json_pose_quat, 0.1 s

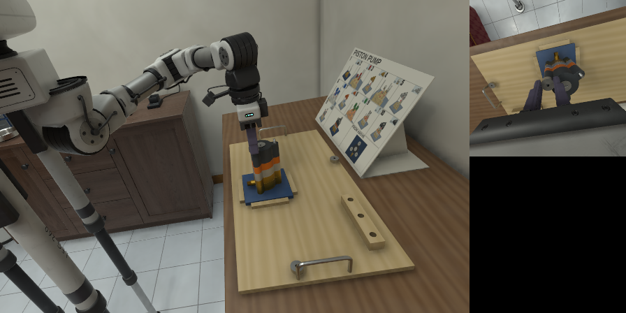R 607 -141 179, 0 -1 -100, 36 93 0, 23. Base. Camera 377 -665 504, 27 81 -52, 90 -41 -17
{"arm": {"position": [0.607, -0.141, 0.179], "rotation": [0.003, 0.184, 0.983, -0.002], "gripper": 0.023}, "base": [0.000, 0.000, 0.000]}

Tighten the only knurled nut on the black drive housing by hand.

{"arm": {"rotation": [0.003, 0.424, 0.906, 0.002], "gripper": 0.034}}
